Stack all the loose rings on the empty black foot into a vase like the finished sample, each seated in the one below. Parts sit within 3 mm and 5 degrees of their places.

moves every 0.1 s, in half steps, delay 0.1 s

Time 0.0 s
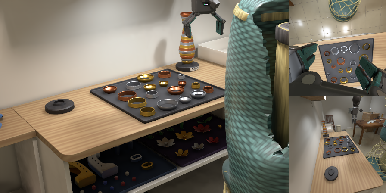C522 R553596639500600500402500482112e640471590

hold
B500500504
B501500515
B503500530
R496500500 B504500544
R494502499 B505500556
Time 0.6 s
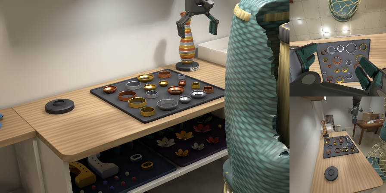C522 R542596636500600500403500474112e632471594

B505500565
B506500570
B506500573
B506500573
R498500499 B506500569
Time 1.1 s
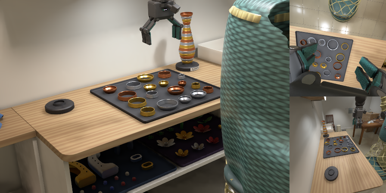C522 R506596620500600500413500450112e604471603

B506500561
B505500550
R502498501 B503500537
R504498502 B502500523
hold
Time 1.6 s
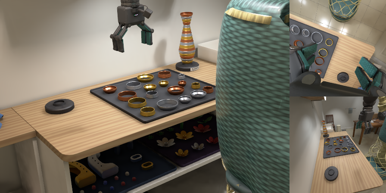C522 R486596606500600500423500437112e587471605

R504500502
hold
hold
hold
hold
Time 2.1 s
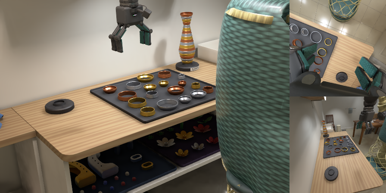C522 R486596606500600500423500436112e586471605

R500504500
R500514500e500514500
R500528500e502530501
R500540500e500540500
R500548500e496542500
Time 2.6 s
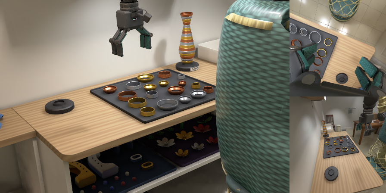C522 R486602606500600500423500436112e585476605

R501550498e496542500
R499544497e498542499
R498542499e498542499
R500538500e500542500
R500540500e502542501
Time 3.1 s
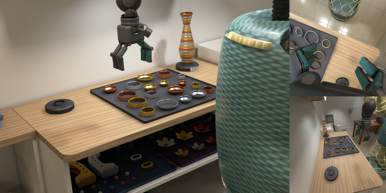C522 R486614606500600500423500436112e585487605

R500542500e500542500
R500542500e498542499
R500540500e500540500
R500540500e500540500
R500538500e502540501
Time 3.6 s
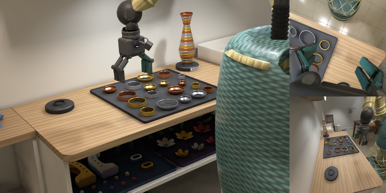C522 R486626606500600500423500436112e585498605

R500538500e502540501
R501536498e503540499
R501528498e507538499
R498516499e504526500
hold
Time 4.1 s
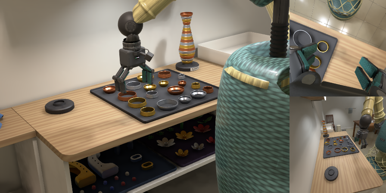C522 R486634606500600500423500436112e585507605

hold
R501502498
hold
hold
R502502514500500500495
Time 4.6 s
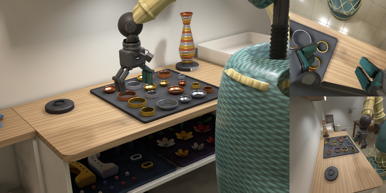C522 R486634606500600500423500436112e585508605

R506504536502500501481
R512512565502502501500
R516518589501502503483
R517520602503504503500e520520547
R517522607505504503487e517520545
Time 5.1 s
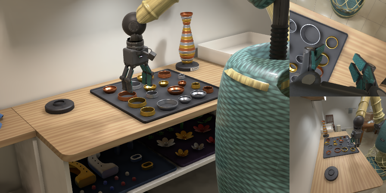C522 R489637624498600501422499438078e589511614

R518522605505504503500
R516524604505504503500
R517524607505504504500
R518526605505504504500e514526542
R518524605505506503500e513528543
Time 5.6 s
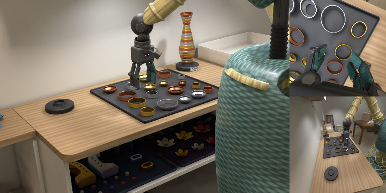C522 R494644653496600504420499440069e593518626

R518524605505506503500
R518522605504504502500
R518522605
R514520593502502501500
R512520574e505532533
